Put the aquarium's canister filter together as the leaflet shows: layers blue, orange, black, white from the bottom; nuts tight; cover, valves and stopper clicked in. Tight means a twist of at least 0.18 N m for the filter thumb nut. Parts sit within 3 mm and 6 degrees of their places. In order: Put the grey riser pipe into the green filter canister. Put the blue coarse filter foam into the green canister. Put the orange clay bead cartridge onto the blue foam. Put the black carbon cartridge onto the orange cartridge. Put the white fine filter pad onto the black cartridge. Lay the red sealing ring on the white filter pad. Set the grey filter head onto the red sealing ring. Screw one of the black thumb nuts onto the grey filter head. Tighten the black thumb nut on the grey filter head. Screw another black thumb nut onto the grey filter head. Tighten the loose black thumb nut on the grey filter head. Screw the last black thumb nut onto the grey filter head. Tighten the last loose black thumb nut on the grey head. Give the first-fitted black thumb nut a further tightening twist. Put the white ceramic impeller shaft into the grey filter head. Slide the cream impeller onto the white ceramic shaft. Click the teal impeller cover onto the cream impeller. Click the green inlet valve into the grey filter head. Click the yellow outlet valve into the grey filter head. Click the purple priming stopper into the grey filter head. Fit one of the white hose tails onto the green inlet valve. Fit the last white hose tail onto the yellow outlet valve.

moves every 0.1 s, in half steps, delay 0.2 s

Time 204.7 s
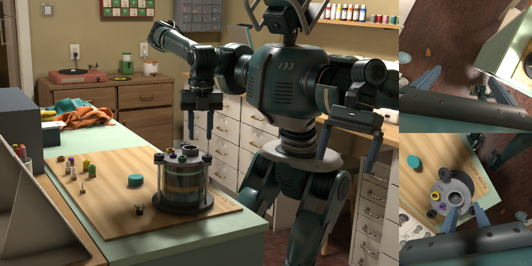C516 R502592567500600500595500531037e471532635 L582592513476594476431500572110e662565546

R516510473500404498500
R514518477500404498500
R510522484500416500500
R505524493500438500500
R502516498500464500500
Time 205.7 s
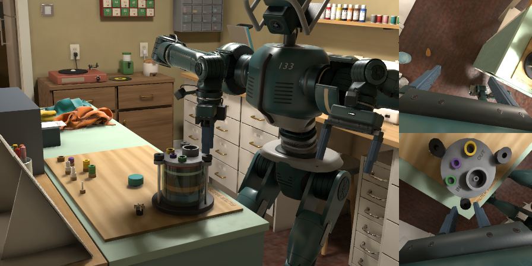C516 R506597560500600501521499598037e474541628 L582592513476594476431500572110e662565546

R500530500
R500524500500500500481
R500514500
hold
hold
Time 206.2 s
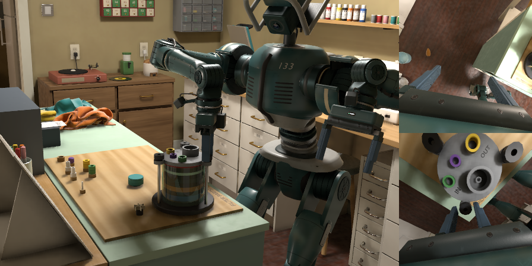C516 R506603560501600499519501598032e473544628 L582592513476594476431500572110e662565546

R500500500
hold
R500500500498508500500e500492502
R500500500500550500500e504484501
R500500500500594500500
R500500500500612500500
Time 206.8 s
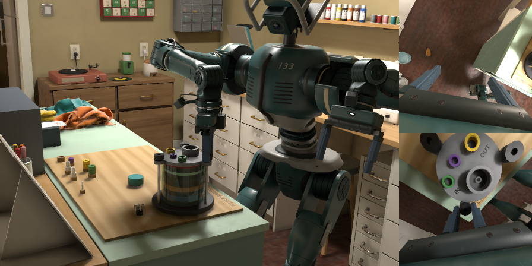C516 R506603560501600499527501596026e474543628 L582592513476594476431500572110e662566546

R500500500500616500500
R500500500500616500500
R500500500500618500500
R500500502500618500500e508478501
R500500502500616498500
